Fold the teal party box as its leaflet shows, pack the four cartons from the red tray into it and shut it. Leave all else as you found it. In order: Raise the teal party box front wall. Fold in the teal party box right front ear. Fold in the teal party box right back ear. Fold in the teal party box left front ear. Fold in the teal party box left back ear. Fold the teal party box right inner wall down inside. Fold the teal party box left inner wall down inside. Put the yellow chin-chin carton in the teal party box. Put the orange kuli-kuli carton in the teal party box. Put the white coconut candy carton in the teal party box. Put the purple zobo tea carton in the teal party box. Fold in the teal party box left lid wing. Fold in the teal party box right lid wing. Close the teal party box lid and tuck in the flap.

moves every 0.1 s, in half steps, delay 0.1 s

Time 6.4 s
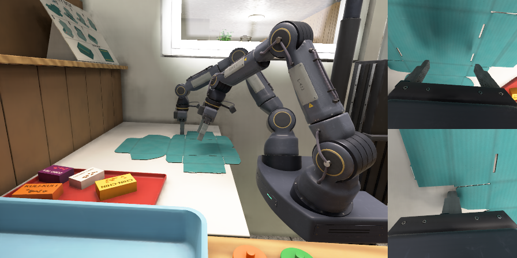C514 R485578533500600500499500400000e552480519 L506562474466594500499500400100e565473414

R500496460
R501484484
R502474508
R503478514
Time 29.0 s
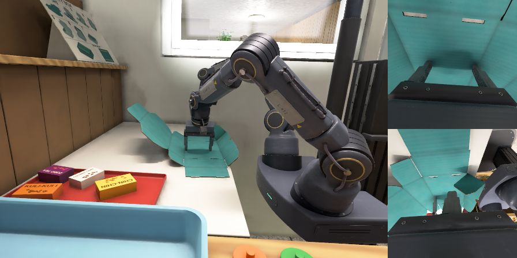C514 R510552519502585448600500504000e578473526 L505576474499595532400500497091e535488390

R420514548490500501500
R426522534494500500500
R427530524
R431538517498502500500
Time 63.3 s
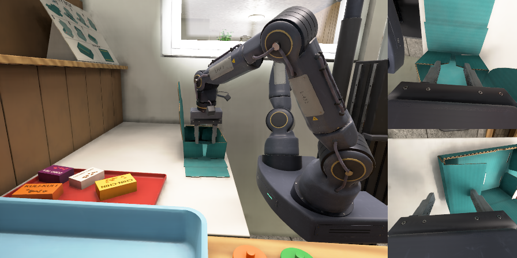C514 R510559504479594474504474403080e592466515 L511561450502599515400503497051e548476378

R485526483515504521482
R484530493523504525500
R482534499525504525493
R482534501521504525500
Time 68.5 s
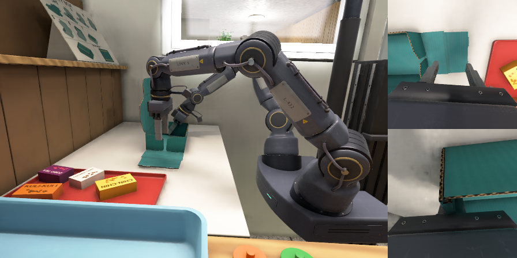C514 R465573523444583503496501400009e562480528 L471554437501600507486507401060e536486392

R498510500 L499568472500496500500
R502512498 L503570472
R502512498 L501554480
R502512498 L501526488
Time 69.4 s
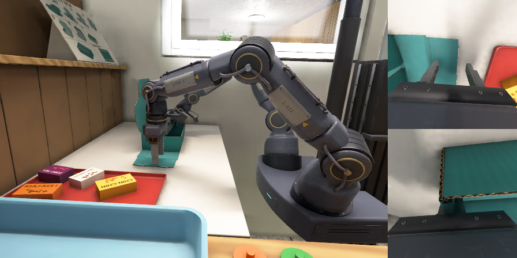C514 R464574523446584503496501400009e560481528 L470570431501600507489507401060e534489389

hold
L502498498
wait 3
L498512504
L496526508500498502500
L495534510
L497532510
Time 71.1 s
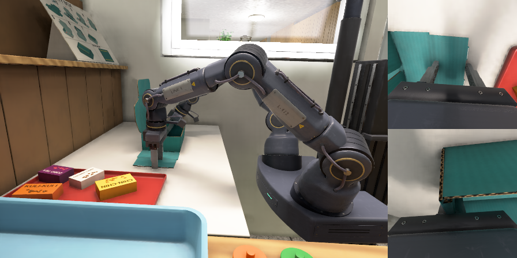C514 R464575523446584503496501400009e560481528 L468577436500600506490506401061e531492393

L504484508503500512500
L504478508503498520500
L504474510507498526500
L502472510513498529500
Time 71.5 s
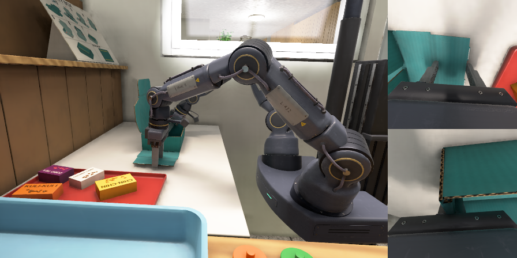C514 R464574523446584503496501400009e561481528 L468574436489599507491506401061e536486392

L503470512521498529500
L503468514525496525500
L503462514529498519500
L503456518531498512500
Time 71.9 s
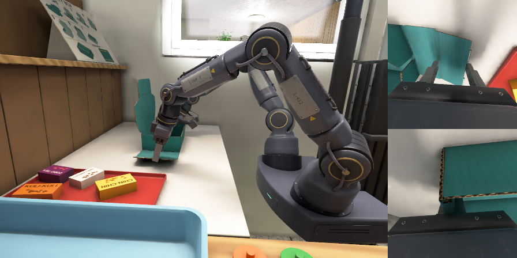C514 R464574524446584503496501400009e560481528 L468568438470593520492518402061e544479384

L503448524528500507500
L504444530520500501500
L504440542508500500500
L505440554498502500500
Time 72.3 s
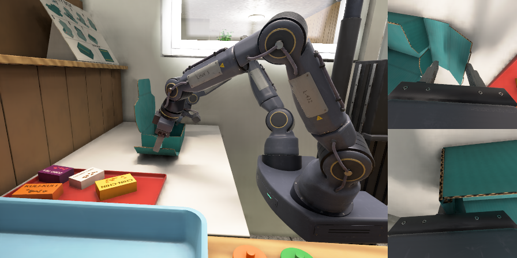C514 R464574524446584503496501400009e560481528 L468558442467588534492533406061e547477380

L505448564488502501500
L503460568480500501500
L504462578478500501500
L504466580480500501500
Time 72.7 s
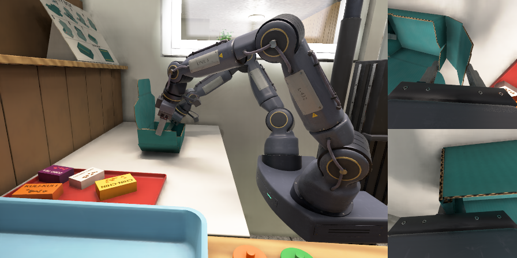C514 R464574524446584503496501400009e560481528 L469548456466591525491523403060e547477394

L504478580484500501500
L503490566486500501492
L502490502e495504510
L499486432500500500486
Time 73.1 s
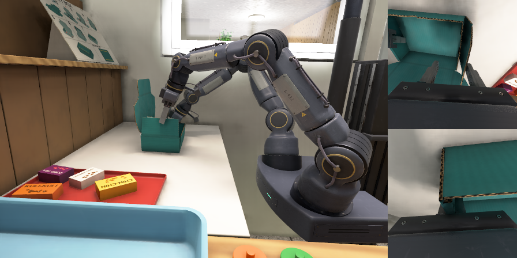C514 R464574524446584503496501400009e560481528 L469544471466593514491511401060e545481407

L497486392508500494500
L498494390511498485481
L498500390515496479500
L498504390515496477500
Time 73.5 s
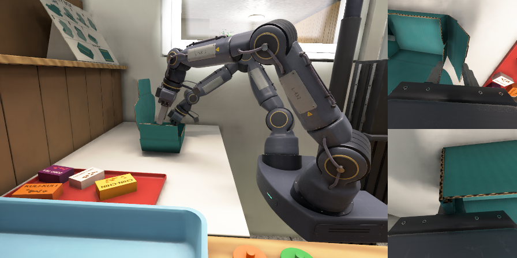C514 R464574523446584503496501400009e560481528 L468542449473594519493517402041e546477388

L497514394513498483500
L499528402507500490500
L500544422
L501552446500500498500
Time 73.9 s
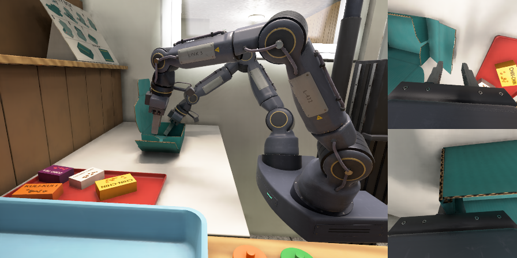C514 R464574523446584503496501400009e560481528 L468547427483595526497526403041e546477375

L501534474
L501512490
L502500498
hold
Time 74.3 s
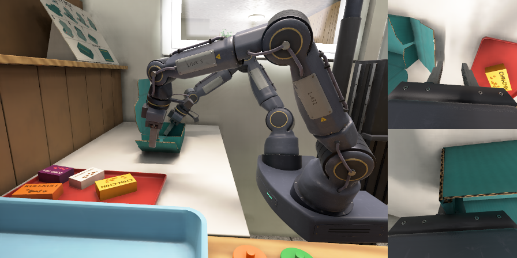C514 R464574523446584503496501400009e560481528 L468553422483595526497526403041e546478374

L502502500
L502522506
L505542512
L505552516
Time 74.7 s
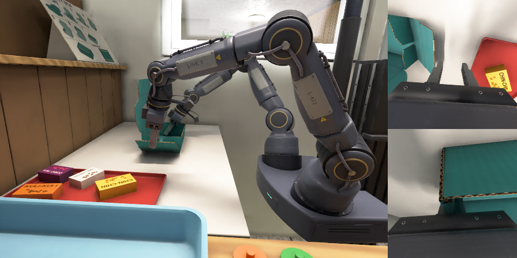C514 R464574523446584503496501400009e560481528 L468556423483595526497526403041e545479374

L505548518
L503526522
L503500528
L502476534
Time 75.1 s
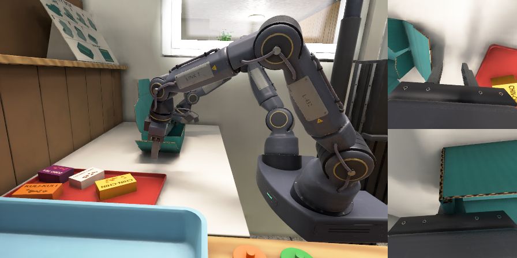C514 R464574523446584503496501400009e560481528 L468564427483595526497526403041e542480377

L502462538500500500507
L502456542
L504456546500500500529
L503458554
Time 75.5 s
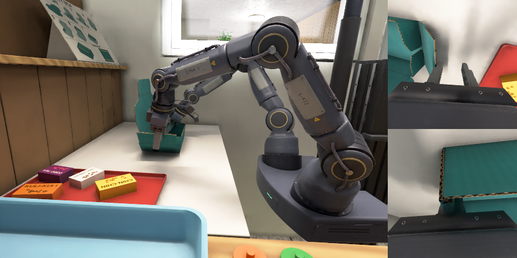C514 R464574523446584503496501400009e560481528 L469556436483595526497526403041e543479382

L503462566500500500535
L504474574
L504488576
L501502568
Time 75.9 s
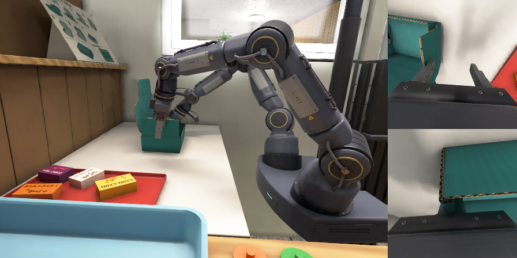C514 R464574523446584503496501400009e560481528 L469549450484595525497525403080e541481392

L503514558
L502524544
L502532534
L502534530502500502500
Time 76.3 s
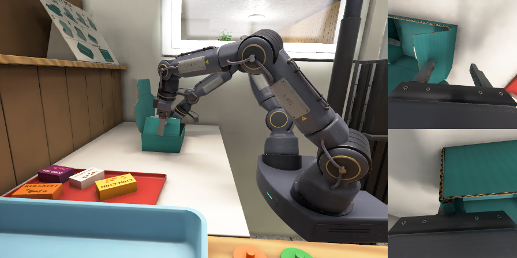C514 R464574523446584503496501400009e560480528 L469553462483595525497525403080e539484399

L500532532500498504492
L496524536501498510500
L492520538499496516487
L487524527493496520500
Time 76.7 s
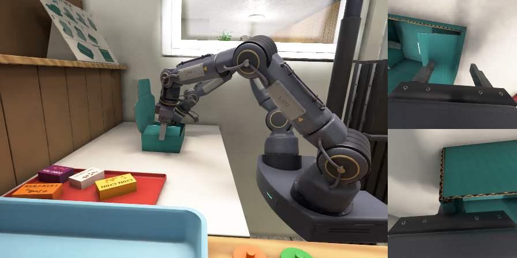C514 R464575523446584503496501400009e560481528 L469559469478594526497526403073e539486404

L485528513485496521494
L484530505477496523500
L484532499473496525494
L484532495479496525500
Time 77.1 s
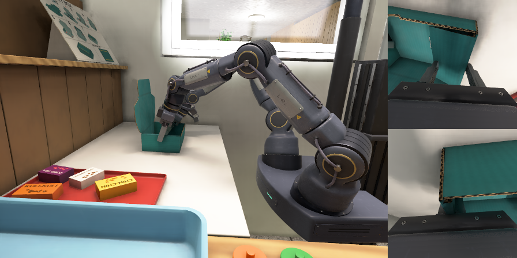C514 R464575524447584503495501400009e560481528 L465565472463592513497513401056e543487415

L484536495485498523493
L484536493489500523500
L486532495493500520495
L492522492497498512500
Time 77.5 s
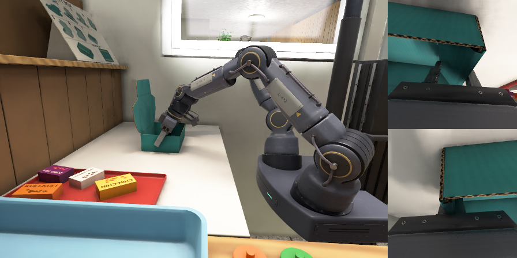C514 R465575524447585503495501400009e560481528 L462571471447585502497501400045e546489423

L498510494498498506490
L499502488500500502478
L503498486500500500490
L503496482498500500490
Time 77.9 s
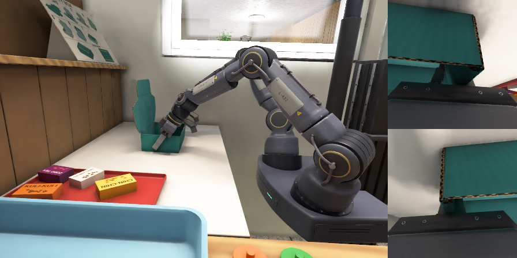C514 R465575524447585503495501400009e560481528 L461573469444583503497501400026e547488423

L501494478498498500490
L499494480498498498490
L499492486498498498474
L500496492
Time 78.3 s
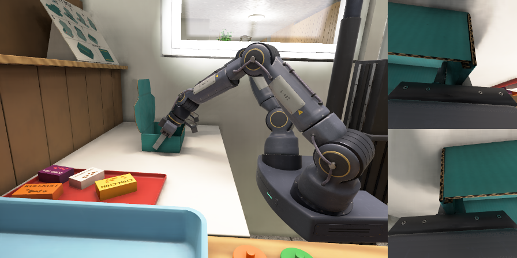C514 R464575523446584502496500400009e560481528 L461572466444583503497501400013e547486421

L502496500498498500500
hold
hold
hold
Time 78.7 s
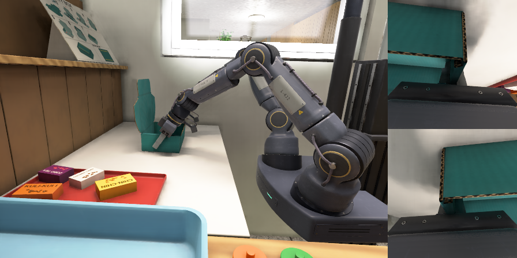C514 R464575523446584502496500400009e560480528 L461572466444583502497500400009e547486421

hold
L500506498
L500514498
L502516498500498500500
L502520498e492510504
L502524498
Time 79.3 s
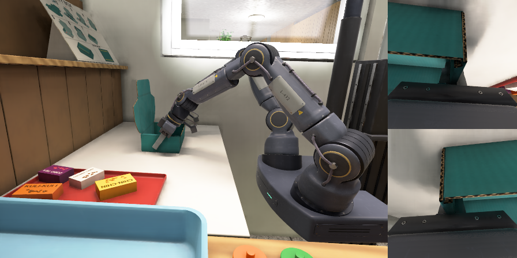C514 R464575523447585503496500400009e560481528 L461573466445583502496500400009e546487421

L502528498
L502530498
L502534498
hold
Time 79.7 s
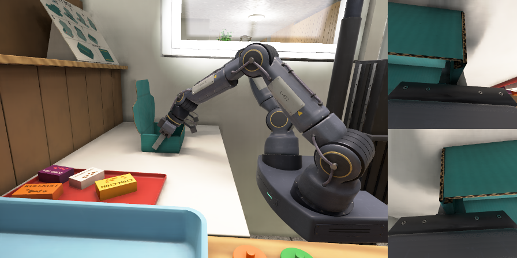C514 R464575523448585503496500400009e559481528 L460573466445583502496500400009e546487420

hold
L502538498
L502542498
hold
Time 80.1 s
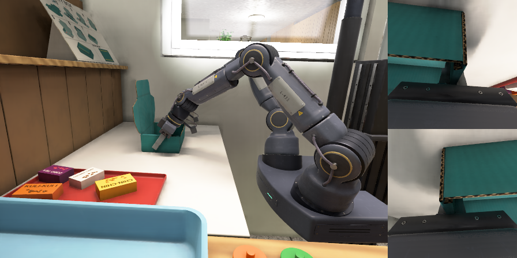C514 R464575523448585503495500400009e559481528 L460573466444583503496500400009e546487421

hold
R500500502501500510500 L502520498500498500500
R500498502499502510500 L500504498
L500500498
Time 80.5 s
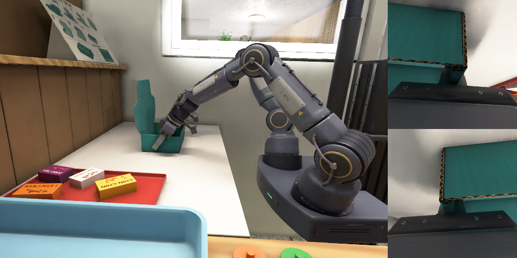C514 R464575523447585503495500400009e560481528 L460573466443582503496500400009e547487421

hold
R500498502 L502500498500498498500
hold
hold
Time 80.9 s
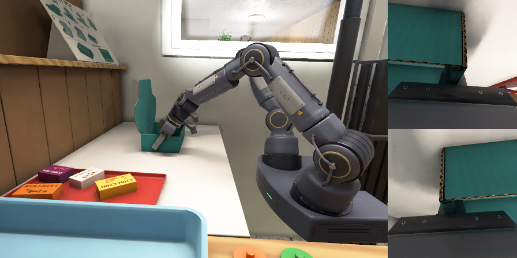C514 R464575523447584503495500400009e560481528 L460573466443582503495500400009e547487421

hold
R502498500 L506502496 B501500499
R504500496 L510502492 B503500498
R508500494 L513502489500496498500 B506500497
R510500492500500506500 L515502487 B508500495
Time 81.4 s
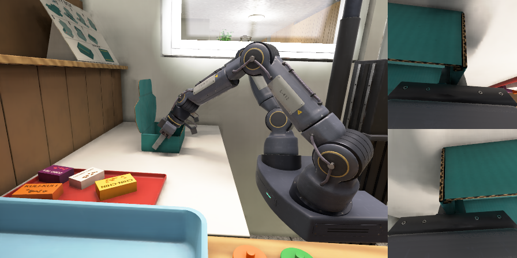C514 R464575523446584502495500400009e560480528 L460573466442582503495500400009e547486421

R511500487500498506500 L517502483500496496500 B509500494
R513500487 L521502483500494498500 B511500493
R515498485500498508500 L525500481500494498500 B513500492
R517500483500498506500 L527502479500494498500 B514500491
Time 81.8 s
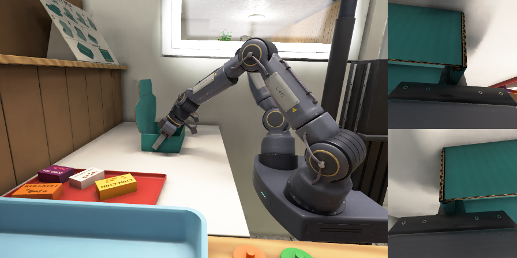C514 R464575523446584502495500400009e559479528 L460573466443582503495500400009e545483422

R519500481500498506500 L529502477500494498500 B515500490
R521500481500498506500 L531502476500494496500 B516500490
R521500481500498506500 L529502479500494496500 B516500490
R519498481500498508500 L529500477500494498500 B516500489
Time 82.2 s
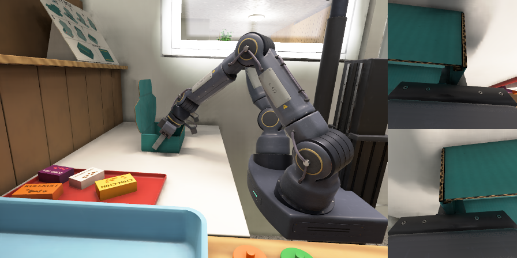C514 R464575523447585502495500400009e557477528 L460573466443582503495500400009e543479423

R519498481500498508500 L529500479500494498500 B515500489
R519500483500498506500e512492495 L529502481500494498500 B515500490
R519500485500498506500 L527502481500494496500 B514501491
R515500487500498506500 L523502483500494498500 B512501492
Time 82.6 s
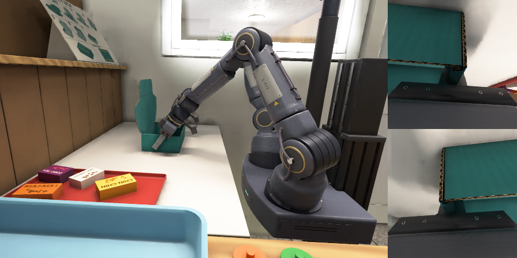C514 R465575523447585503494500400009e556475529 L460573466443582503495500400009e540476423

R513498487500498508500 L521500483500494498500 B511500493
R511500489 L517500487 B509500494
R508500494500500506500 L513502489500496498500 B508500495
R506498496 L510500492 B505500497
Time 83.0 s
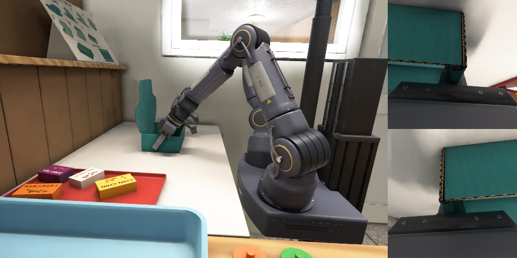C514 R465575523447585503494500400009e555474528 L460573466443582503495500400009e539475424

R502498498500500508500 L506500496
hold
R500500502
R500500502
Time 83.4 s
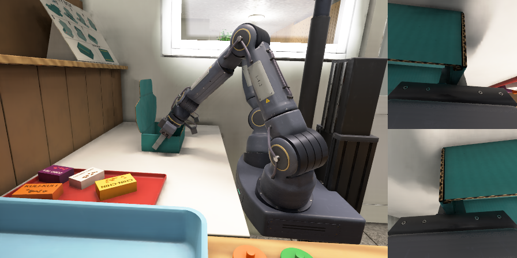C514 R465575523446584502495500400009e555474528 L460573466443582503495500400009e539475424

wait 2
R503498474500500500500 L503498474500500500500
R504498452 L503498450
R505498438 L503498438
R505498442 L505498442
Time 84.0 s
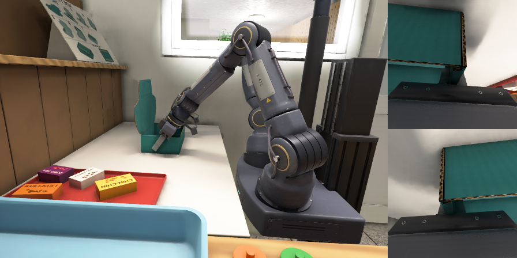C514 R465575517447585502495500400009e554473525 L461573460443582503495500400009e540472420

R505498442 L505498442
R505498442 L505498442
R503498440 L505498440
R503498442 L505500442
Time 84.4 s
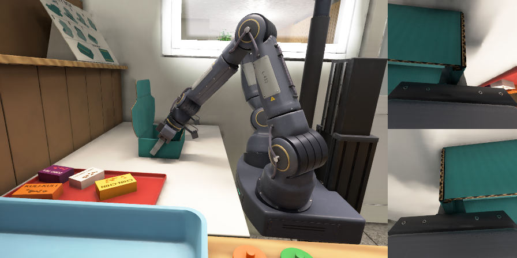C514 R465575504447585502495500400009e551471519 L461573447443582503495500400009e542469414

R505500442 L503500442
R503498446500500502521 L503500446500500500521
R502498464 L502498464
hold
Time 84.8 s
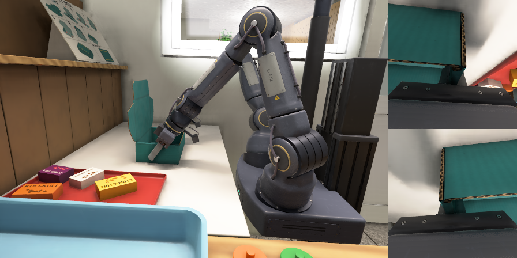C514 R466575493447585503495500400010e548470515 L462573436443582503495500400009e543467409

hold
hold
L502500500
hold
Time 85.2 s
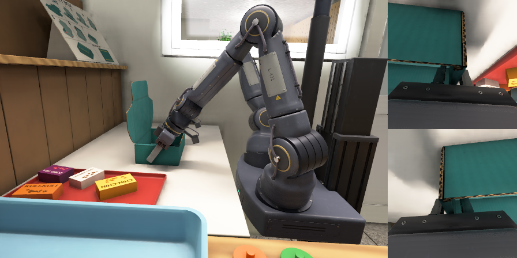C514 R466574492447584503495500400030e548470515 L462573435443582503495500400030e542467409

hold
hold
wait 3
R502496500 L502494498
R502486500e498488506 L502482498e498484496
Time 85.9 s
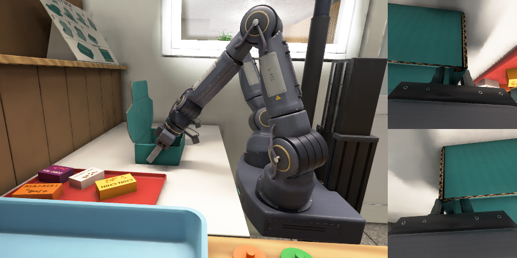C514 R466574492447585503495500400030e548470515 L462573435443582503495500400030e543467409

R500468500e496470504 L502468500e496468500
R500454500e500458502 L502456500e498458500
R502444500500500500500e508456502 L502446498e501454490
R502448500e506456502 L502448498e500456492
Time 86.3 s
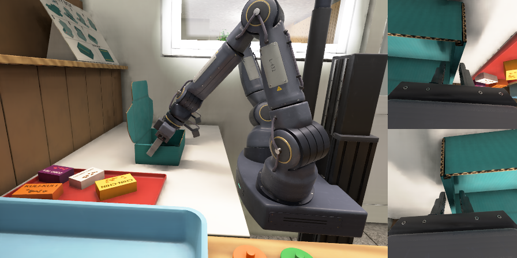C514 R466565492446584502495500400030e549462516 L462564435443582503495500400030e543459407

R502454500e500458500 L502454498e498458498
R500458500e498458500 L500458500e498460502
R500456500e498458500 L500458500e498460502
R502458498e498460500 L502460498e498460502
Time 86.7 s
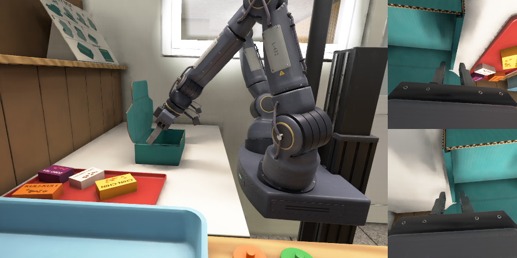C514 R466556493446584502495500400030e549453516 L462554435443582503495500400030e543450407

R502460498e496460500 L502460498e498460502
R502468498e490462499 L502468500e497462510
R502480500e490472497 L502482500e497474514
Re494490498
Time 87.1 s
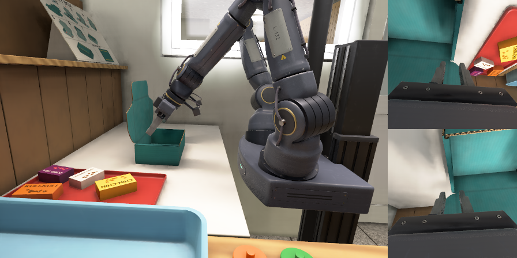C514 R466550493446584503495500400030e548445516 L462548435443582503495500400030e542442409

R502500498
hold
hold
R499486512504484496500e511506525 L520500463501494482530
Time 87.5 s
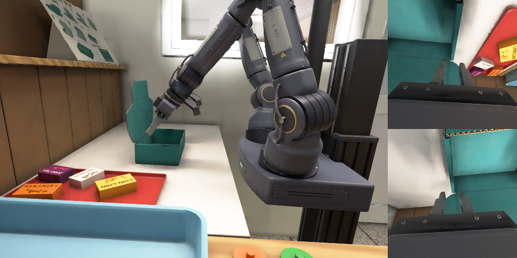C514 R466550492446584503495500400030e548445516 L462548435443582503495500400030e542442409

R495476526507468490500e520514549 L536504428500490464500
R494472534509460488503e521520559 L537504408502486458540e472498389
R494468538509454486500e517524557 L527508399502480456540
R494466542511450483504 L503512396502470464540
